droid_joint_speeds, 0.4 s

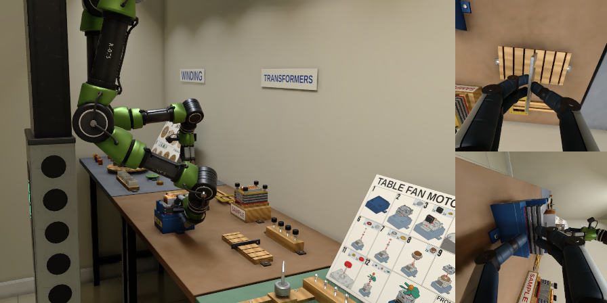R joints 10 -22 87 33 -74 -112, 263 -62 897, -1 95 -30, 0 30 95, 13, tips 0 -16 145, 12 14 147, -12 14 147. L joints -6 -9 105 -38 -99 -89, 401 248 972, 0 -3 -100, 0 100 -3, 0, tips 0 6 144, 12 -9 146, -12 -9 146. Torso joints 833. Base. Camera -216 -1375 1340, 44 88 -17, 90 -44 2

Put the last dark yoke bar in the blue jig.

[0.11, 0.13, 0.18, -0.42, -0.29, -0.27, 0.67, 0.000, -0.043, 0.000, 0.000, 0.045, 0.000, 0.000, 0.041, 0.000, 0.80, -0.26, 0.12, 1.36, 0.24, -0.62, 1.00, 0.000, 0.001, 0.004, 0.000, 0.003, -0.001, 0.000, 0.000, 0.000, 0.000, 0.000, 0.000, 0.000]
